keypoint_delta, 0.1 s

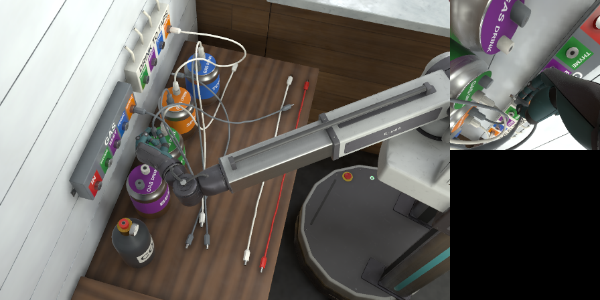R -202 1122 688, 0 12 99, -100 4 0, 11, tips 16 33 122, 24 60 122, 6 59 123, -8 29 65, -17 31 56. Base. Camera 2155, 0 87 49, 100 0 0

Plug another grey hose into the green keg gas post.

R500500500489500499511499500t502521491i498489497m500488494r500500499l501500500 B500500500
